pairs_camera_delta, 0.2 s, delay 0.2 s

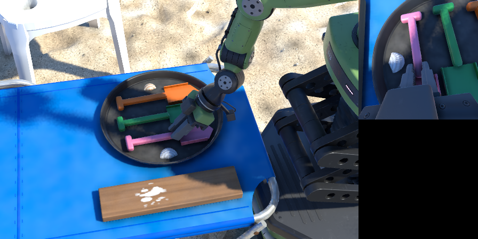R -9 34 1563, -62 61 49, -23 -74 63, 17. Camera 1544, 0 -65 -76

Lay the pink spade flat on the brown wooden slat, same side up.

position x=+20 y=-12 z=-58 rotation rx=+0.0 ry=-4.4 rz=-5.3 grip=-17
